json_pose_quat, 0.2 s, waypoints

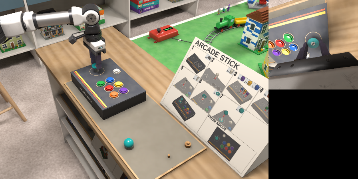R 786 120 104, 0 0 -100, 14 99 0, 39. Camera 252 -716 773, 51 57 -64, 74 -67 0
{"arm": {"position": [0.786, 0.120, 0.104], "rotation": [0.001, -0.069, -0.998, 0.002], "gripper": 0.039}}

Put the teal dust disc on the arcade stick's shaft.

{"arm": {"position": [0.786, 0.120, 0.094], "rotation": [0.001, -0.068, -0.998, 0.002], "gripper": 0.029}}
